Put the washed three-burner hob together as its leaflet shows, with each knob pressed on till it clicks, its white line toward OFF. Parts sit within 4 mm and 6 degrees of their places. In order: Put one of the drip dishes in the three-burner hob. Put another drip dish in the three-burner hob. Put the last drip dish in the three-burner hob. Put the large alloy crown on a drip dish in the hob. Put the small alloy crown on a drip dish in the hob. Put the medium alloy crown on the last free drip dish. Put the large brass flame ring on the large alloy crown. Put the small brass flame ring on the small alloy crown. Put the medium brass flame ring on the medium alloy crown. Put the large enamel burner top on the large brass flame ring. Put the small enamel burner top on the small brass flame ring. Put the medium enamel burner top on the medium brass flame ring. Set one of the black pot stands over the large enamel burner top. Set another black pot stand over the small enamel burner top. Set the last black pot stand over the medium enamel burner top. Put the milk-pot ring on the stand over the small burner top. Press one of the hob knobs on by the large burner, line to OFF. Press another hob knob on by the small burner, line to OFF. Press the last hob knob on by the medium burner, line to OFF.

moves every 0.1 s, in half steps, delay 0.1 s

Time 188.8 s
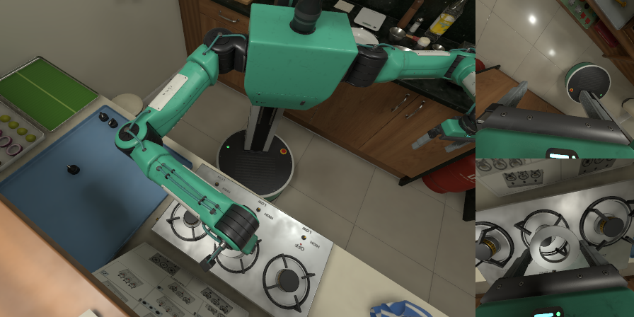C562 R510670269500600501415499552099e443633330 L678651344500600501400500506110e717625423

R512500490498500500500e518496489
hold
hold
hold
hold
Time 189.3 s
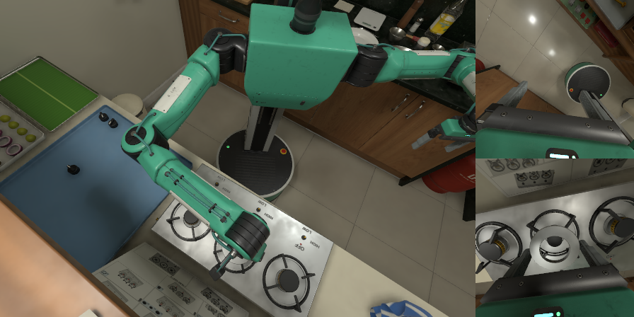C562 R512671267500600500415500552099e445633328 L678651344500600501400500506110e717625423

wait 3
R497512504
R499526504
R499526504
R499518504
R499512504
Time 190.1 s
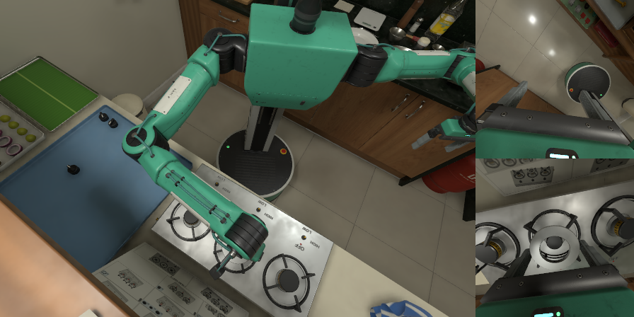C562 R512675267500600500415500552099e445635329 L678651344500600501400500506110e717625423

R498512502
R498508502
R498506502500502500500
hold
R499502504
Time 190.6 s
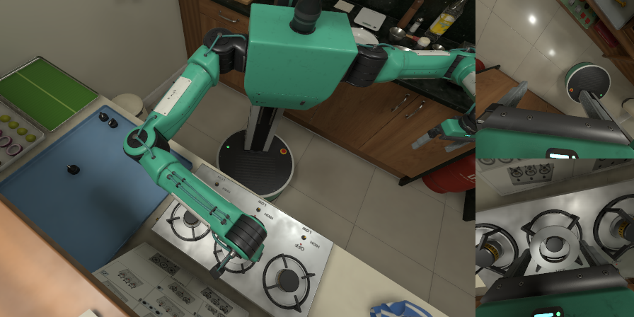C562 R512678267500600500415500553099e445637329 L678651344500600501400500506110e717625423

hold
hold
hold
R498498502500500500511
hold
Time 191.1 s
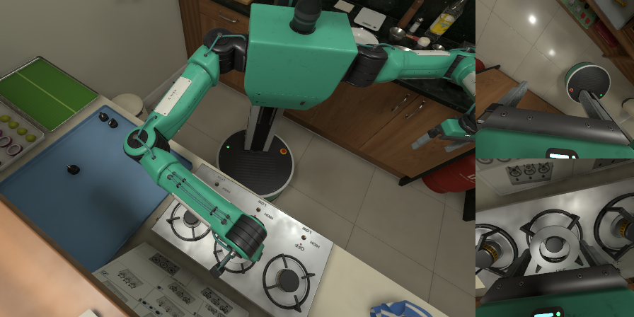C562 R513679267500600500415500553100e445637329 L678651344500600501400500506110e717625423

hold
hold
R498490502
R495478503
R482466511
R458462519500502500500
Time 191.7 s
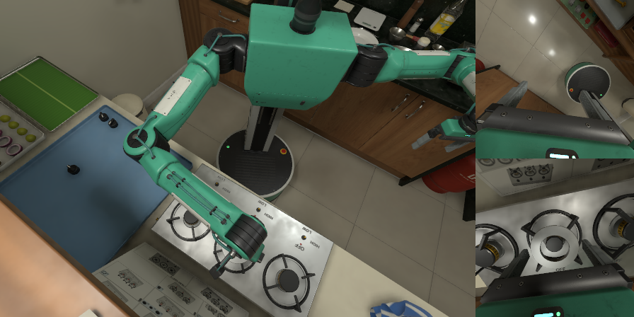C562 R512676267500600500415500553110e444635330 L678651344500600501400500506110e717625423

R432466531498504500460
R408476542500506500460
R397488548500506500460e419492562
R393494547500506500472
R393498547500506500500
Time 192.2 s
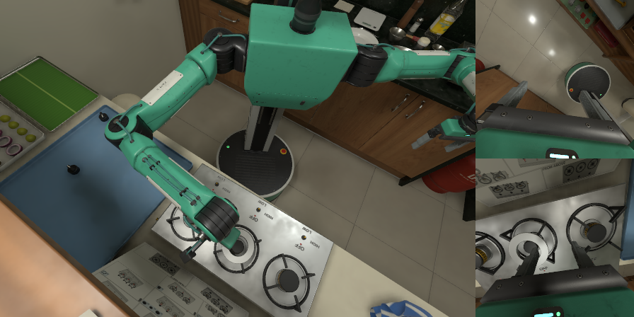C562 R491670276500600499418500557050e425633343 L678651344500600501400500506110e717625423

R393500549502506498500
R393500549502506500500
R393500549502508500500
R395502549500508500500
R395502549500506500500
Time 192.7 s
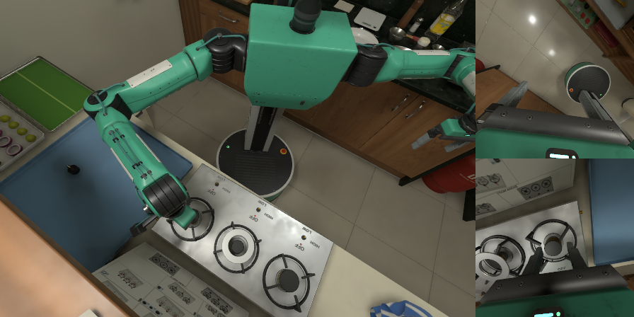C562 R463670289500600500421500562050e408633365 L678651344500600501400500506110e717625423

R393500549500506500500e456484584
R393502547502506500500e460478585
R393504547500506500500e466480584
R397508548500506500500
R396514550500508500500
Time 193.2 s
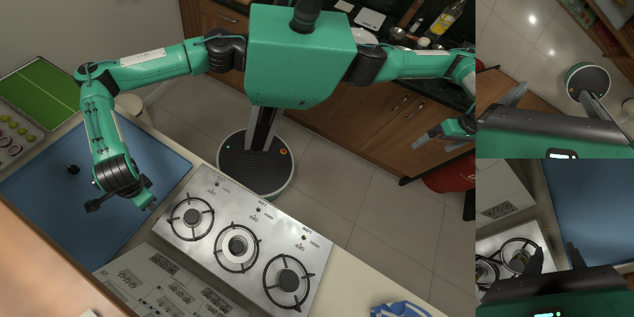C562 R435671301500600499425500566050e397628388 L678651344500600501400500506110e717625423

R397522548500508500500
R397526546500506500500
R397528546500506500500
R397528548500506500500
R399526548500506500500
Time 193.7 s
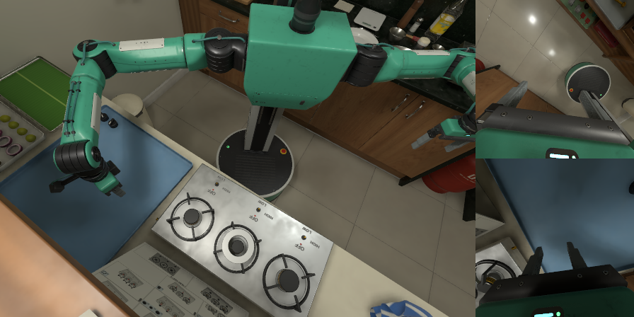C562 R407677313500600500429501570050e394625407 L678651344500600501400500506110e717625423

R399526548500506502500
R397528548500506502500
R397528548500506500500
R399526546500506500500
R399526546500506502500
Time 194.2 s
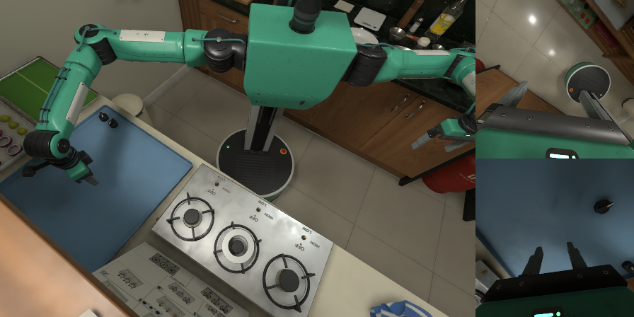C562 R380685325501600500433501574050e393621418 L678651344500600501400500506110e717625423

R397526546500508502500
R405526545
R419522539500504500500
R436516530500504502500
R456510521500504502500
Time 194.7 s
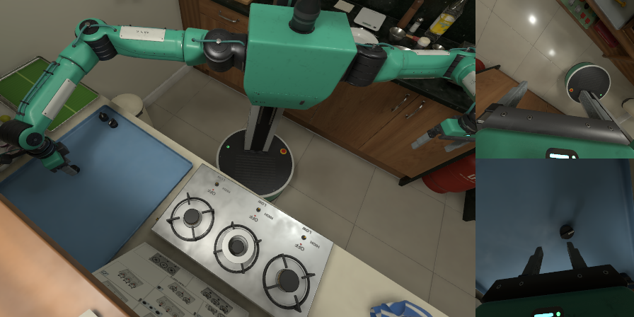C562 R355692336501600500437501577050e393621419 L677651344500600501400500506110e717625422

R476504512
R491500507
hold
hold
hold
hold
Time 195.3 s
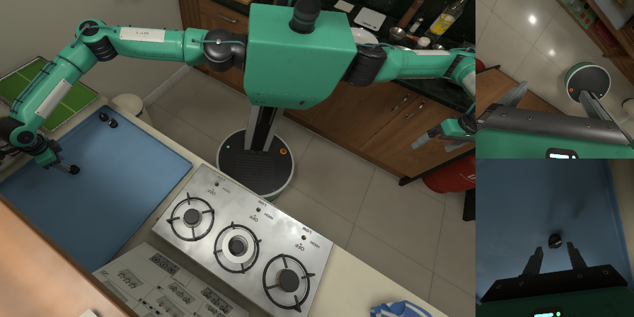C562 R350693338500600500437500578050e393621419 L677651344500600501400500506110e717625422

R504496501
hold
hold
hold
R503520505
R505542507500502500500
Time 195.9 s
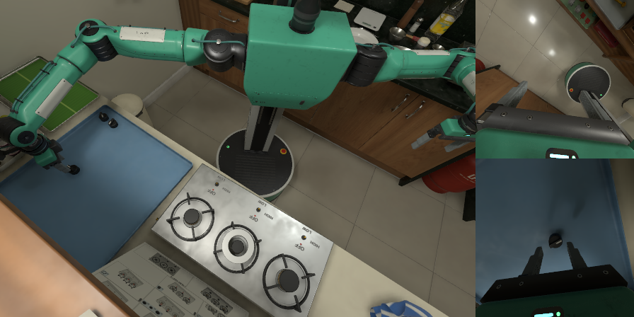C562 R351694338500600500438500578050e393621419 L678651344500600501400500506110e717625422

R505552507
R501548504
R502534502
R502518502
R502506502500500500500
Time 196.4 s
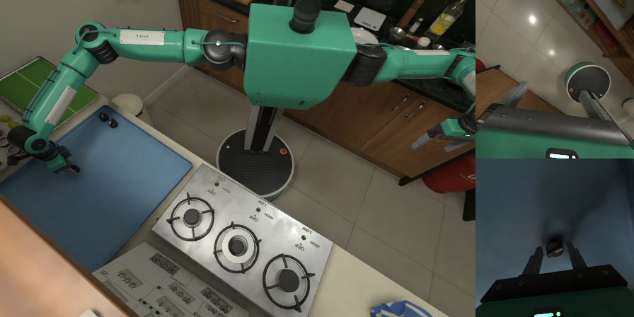C562 R351706339500600500438500579050e393623417 L677651344500600501400500506110e717625422

hold
hold
R500496500500500500460
R500496500500500500460
R502498500500500500460
